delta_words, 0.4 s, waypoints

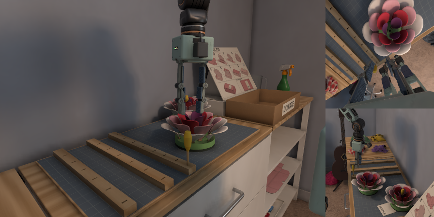R 73 139 568, -4 100 -8, 92 7 39, 44. Base. Camera 1108, -1 25 97, 100 3 0

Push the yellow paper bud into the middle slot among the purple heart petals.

R left 20 down 10 near 66 tipaway 4 ccw 22 tipright 2 B500500500
